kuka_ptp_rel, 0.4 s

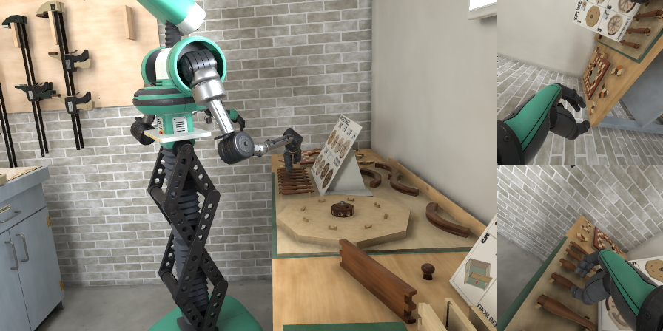R joints 10 19 -25 91 55 -54 -48, 446 -51 911, 11 18 -98, 48 85 21, 26, tips 15 26 124, 24 67 126, 6 67 125, -10 41 66, -21 39 60. L joints -26 16 24 131 40 -51 -52, 397 360 1055, 48 32 -82, -80 55 -25, 26, tips 15 -26 124, 24 -67 126, 7 -68 125, -10 -41 66, -21 -39 59. Torso joints 445. Base. Camera -444 -1481 1344, 42 88 -23, 89 -45 -7

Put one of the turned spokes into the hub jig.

R: PTP_REL {A1 -0.08, A2 -1.10, A3 -0.91, A4 -4.24, A5 1.26, A6 2.78, A7 -3.68}
